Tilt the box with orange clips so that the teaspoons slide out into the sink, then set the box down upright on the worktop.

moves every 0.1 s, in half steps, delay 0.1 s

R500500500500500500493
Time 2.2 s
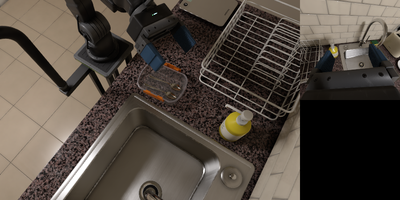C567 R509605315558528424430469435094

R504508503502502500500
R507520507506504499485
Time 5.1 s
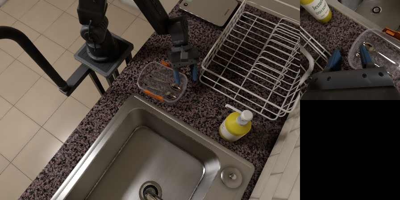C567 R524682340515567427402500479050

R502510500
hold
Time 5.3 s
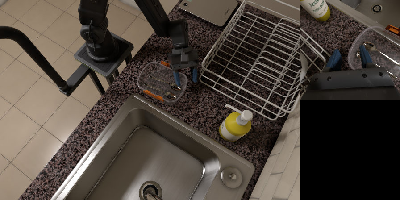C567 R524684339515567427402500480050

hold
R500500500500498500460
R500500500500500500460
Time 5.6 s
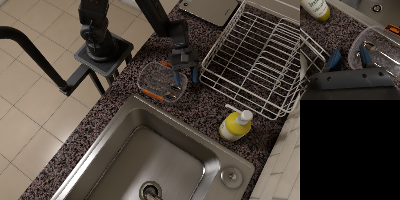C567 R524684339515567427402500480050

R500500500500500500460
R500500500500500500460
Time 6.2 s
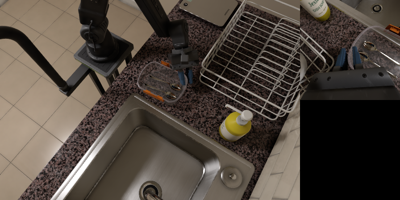C567 R524684339515567427402500480013

hold
hold
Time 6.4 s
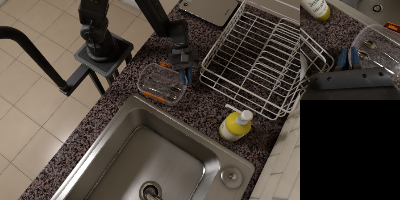C567 R524684339515567427402500480010

hold
hold
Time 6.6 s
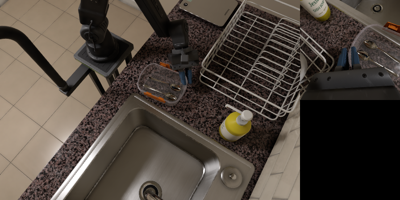C567 R524684339515567427402500480010

R500490500
R500474498
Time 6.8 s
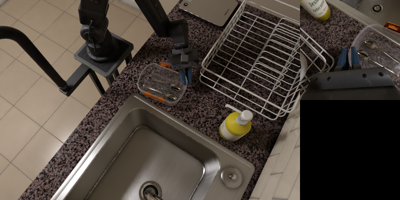C567 R524684339515567427402500480010

R501450496
R498434489498502498500
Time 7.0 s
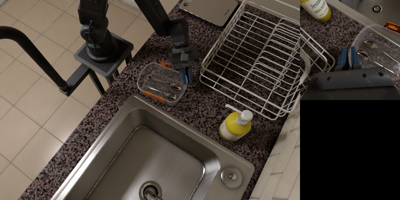C567 R524682339515567427402500480010

R492434462492508490500
R484444427485512483500
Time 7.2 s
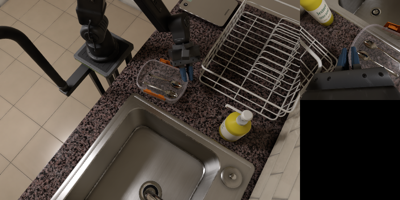C567 R524675338515567427402501480010

R482454409482516478500
R481460404480518478500
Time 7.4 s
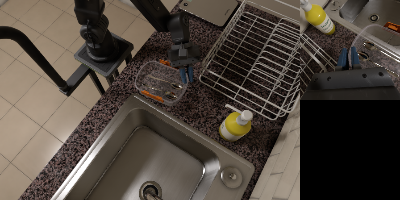C567 R523669331516562423401506484010

R484464407478518477500
R485468411478516477500
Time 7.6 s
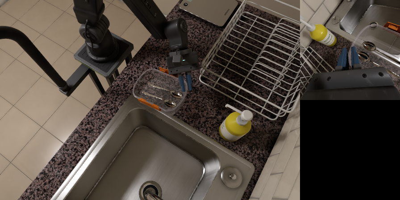C567 R521664321516555418401513490010

R489474424480512478500
R492480437484510480500
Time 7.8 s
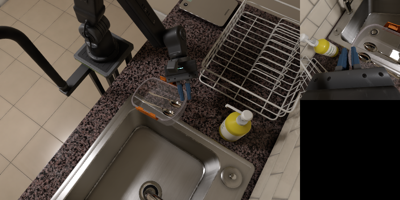C567 R519661312515547413402521494010

R494486458488508487500
R497492475491504492500
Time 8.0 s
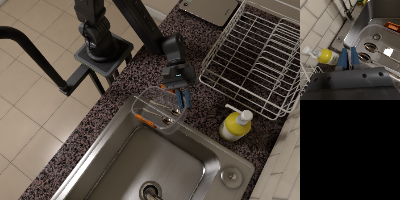C567 R518659305516541410404528496010

R498496489
hold
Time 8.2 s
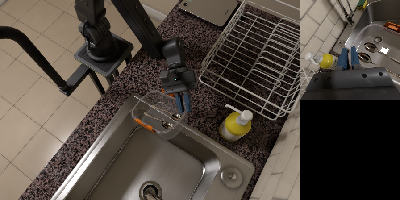C567 R518658302515537408405531497010

hold
R498498491496502497500
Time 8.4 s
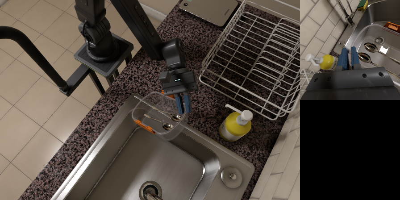C567 R518658301515536408405532497010

R498494479493504493500
R495490462486506487500
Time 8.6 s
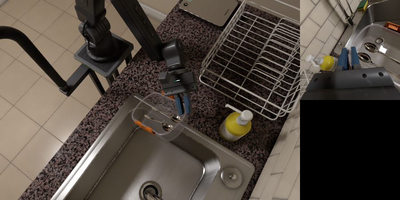C567 R518657300515535407406533497010

R493488452482508480500
R492490447479508475500
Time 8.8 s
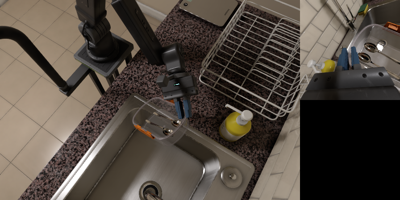C567 R517656296515529405408539497010

R492494449479506473500
R491498453479504473500
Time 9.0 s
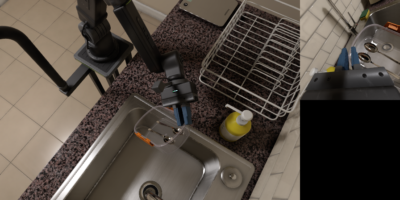C567 R516655290515520403412547496010

R490500459479504471500
R489502465479502471500
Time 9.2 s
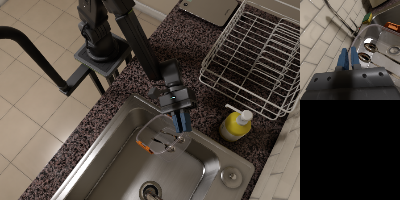C567 R515655285515511402417556493010

R486504469479500471500
R481506474479500471500
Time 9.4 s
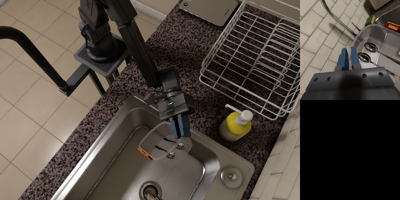C567 R514656282515501401424564489010

R478506479480498469500
R475504485480498469500
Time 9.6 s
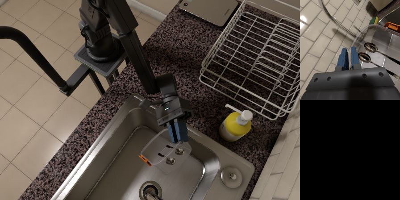C567 R512656279515492401431571484010

R470502488482498470500
R465498491481498472500
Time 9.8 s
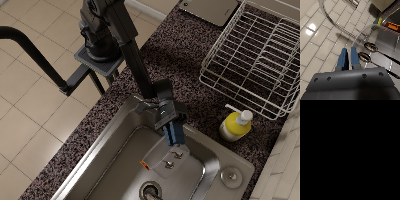C567 R509657277515483402440577478010

R460494496482498470500
R455490501482498470500
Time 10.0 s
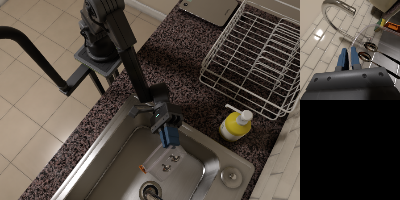C567 R505656277514475404449581472010

R449486502482498470500
R446482503482498470500
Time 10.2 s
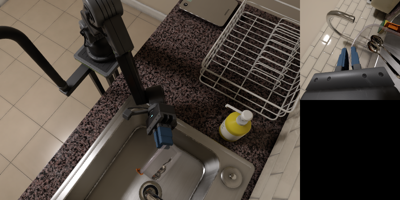C567 R500655277511468406458584466010

R446476503482498468500
R448474504484498468500
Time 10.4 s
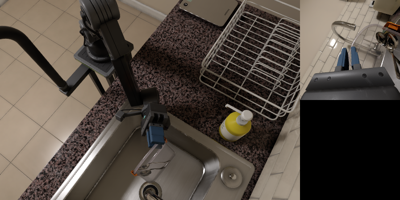C567 R495653277508460409469586460010

R448474504484500468500
R453474503484500468500
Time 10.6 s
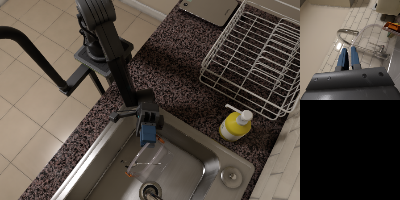C567 R489650278504455411479587455010

R457476499486498469500
R466480497487498473500
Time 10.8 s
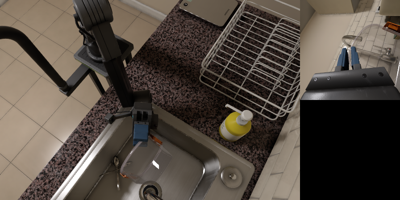C567 R484648278499449414490586450010

R474484497490498480500
R482490498493498486500
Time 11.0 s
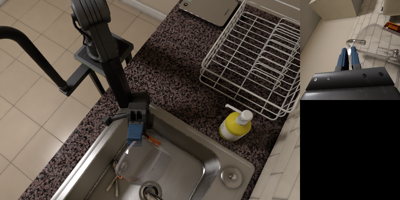C567 R481646278494446416498584446010

R490494498496498491500
R496498499
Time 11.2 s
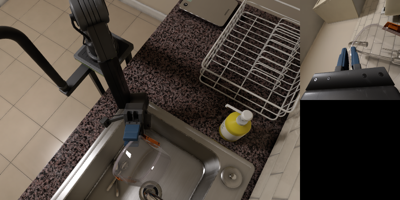C567 R479645277493445417502583444010

hold
hold
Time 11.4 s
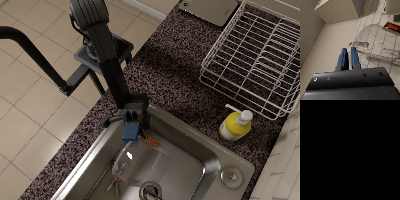C567 R479645277492444417503583444010

hold
R506502501501502504500
R514506501504502509500
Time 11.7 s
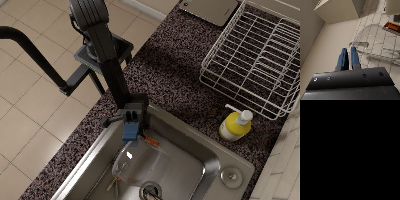C567 R479645277492444417503583444010

R524514503509502518500
R534520503513502527500
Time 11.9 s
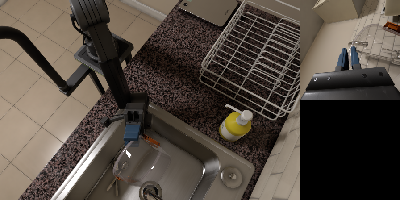C567 R480645278493445417500584445010

R543524501514502531500
R547526499516502532500
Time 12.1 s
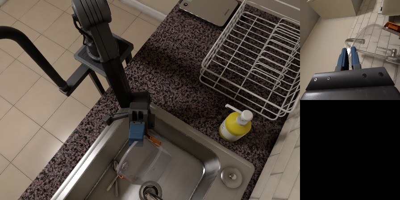C567 R483647278498449414492586449010

R551526498516502532500
R554526497516502534500
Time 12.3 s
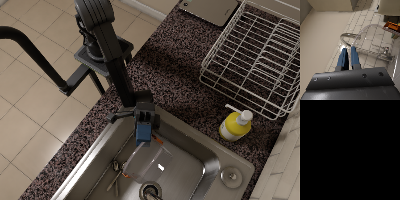C567 R488650278503454411481587454010

R554524495516502534500
R554520495518500532500
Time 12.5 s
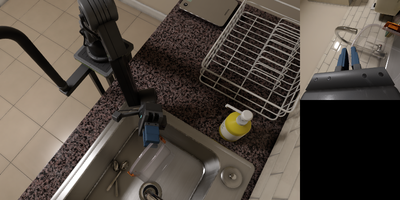C567 R494653277507460409470586459010

R552514496518502530500
R547510499518502532500
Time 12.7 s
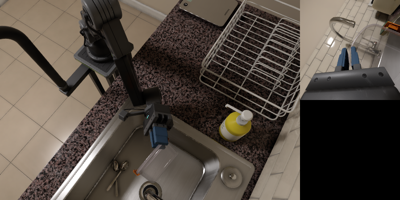C567 R500655277511467406459584465010

R542506504520502533500
R537502508520502531500
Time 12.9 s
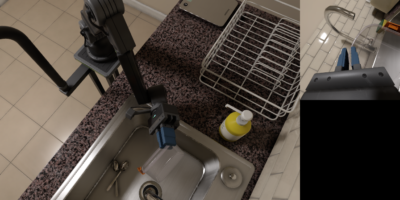C567 R505656277513474404449581471010

R532498513518502530500
R527496516518502530500
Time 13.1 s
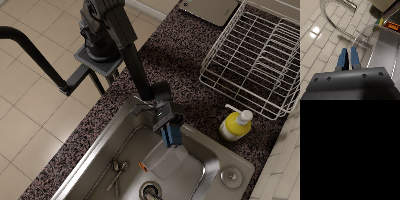C567 R509657277515484402440577478010

R522494521520502531500
R519494526520502531500
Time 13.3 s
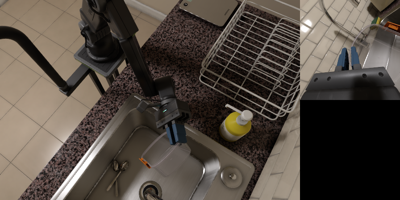C567 R512656279515492402431571484010

R516494534520500531500
R512496539520498531500
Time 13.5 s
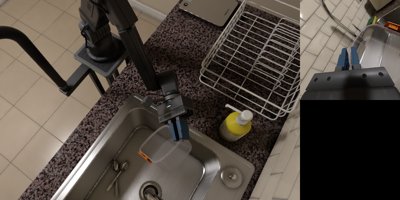C567 R514656282515501401424564489010

R511498547523496529500
R512502553523496527500
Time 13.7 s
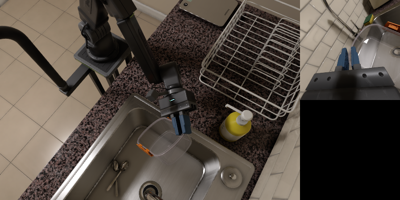C567 R516655286515511402417555494010

R512506562523492527500
R510512569523490527500
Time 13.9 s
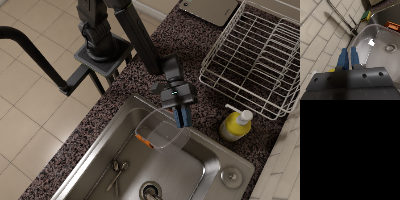C567 R517655291515521403412547497010

R509518577523488527500
R510522584523488525500
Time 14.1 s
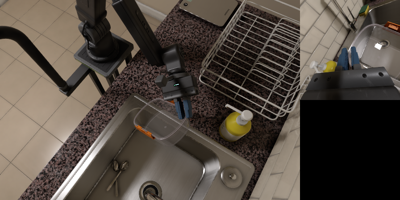C567 R518657299516530406408538497010

R510528590523486525500
R509532594523486525500
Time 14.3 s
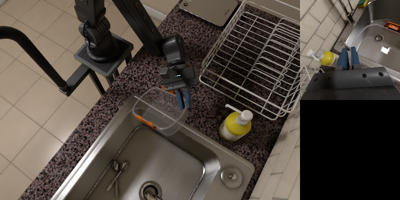C567 R519659308516540410405530496010

R509534598521484525500
R508536602521484527500
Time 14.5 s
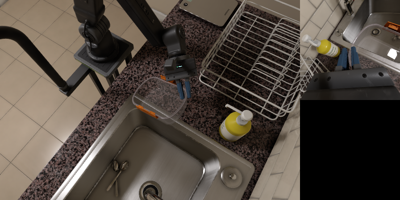C567 R520662318517549414403522493010

R508536602521484527500
R509540594518484524500
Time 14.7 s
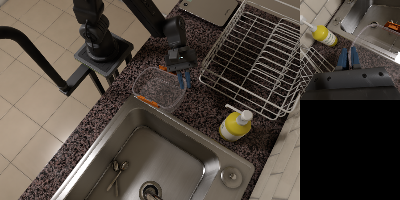C567 R521666328517557420402513488010

R508548571512488519500
R505558546507492514500
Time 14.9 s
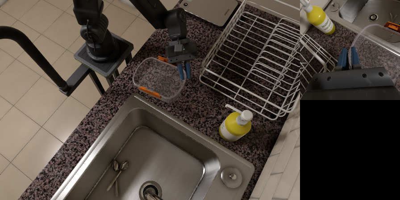C567 R522670339516564425402505483010

R504556521
R501548504
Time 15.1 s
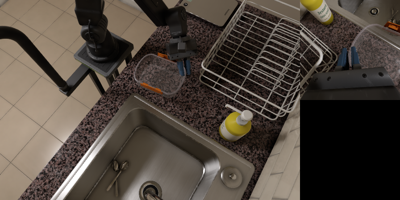C567 R522676344515567427402501480010

R500534498
R500520500
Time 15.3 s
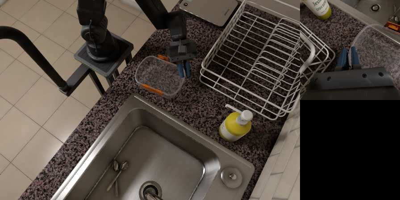C567 R523681345515567427402500480010

R500508500
hold
